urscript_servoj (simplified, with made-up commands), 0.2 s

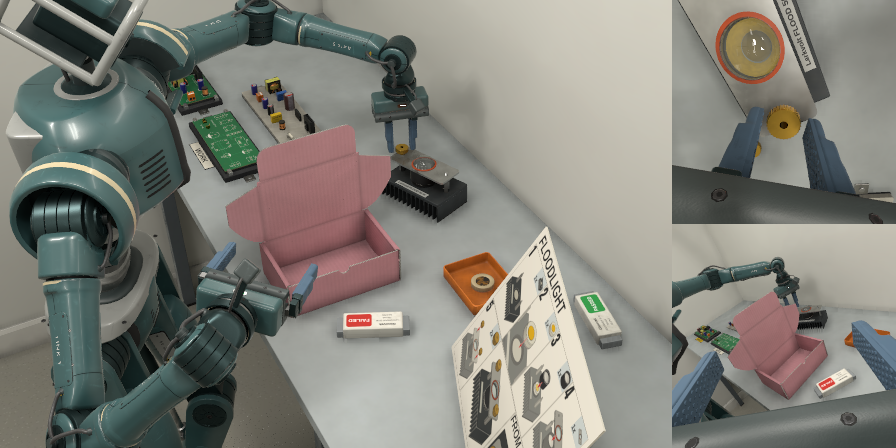R joints 6 46 34 114 -50 90 -36, 348 -296 393, 23 97 -12, 96 -25 -12, 110. L joints 72 62 -81 78 -96 81 -61, 499 423 110, 1 -3 -100, -97 -22 0, 35. Torso joints 489. Base. Camera 584 -1323 1267, -11 78 -61, 99 8 -7
right: servoj([0.1047, 0.7960, 0.6020, 1.9885, -0.8705, 1.5689, -0.6237])
right: rq_move(0)
left: servoj([1.2564, 1.0750, -1.4164, 1.3640, -1.6690, 1.4064, -1.0631])
left: rq_move(174)
set_torso([0.489])
set_base([0.000, 0.000, 0.0000])

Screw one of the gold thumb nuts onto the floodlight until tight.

left: servoj([1.2430, 1.0753, -1.3973, 1.3682, -1.6812, 1.4115, -0.5889])
set_base([0.000, 0.000, -0.0001])
